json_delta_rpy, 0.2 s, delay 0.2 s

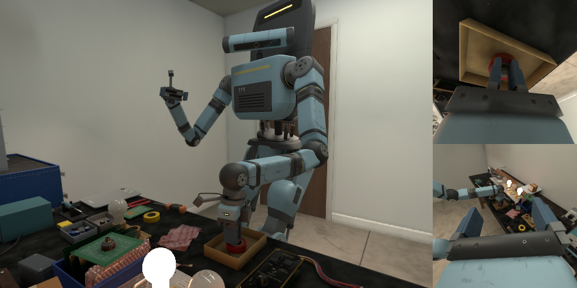R 547 -59 473, 25 97 -8, 95 -23 20, 94. L 645 469 35, 2 -3 -100, -86 -50 0, 16. Camera 1035 969 379, -56 -82 -13, -82 57 -3

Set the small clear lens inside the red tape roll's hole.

{"left": {"grip": 0.33}}
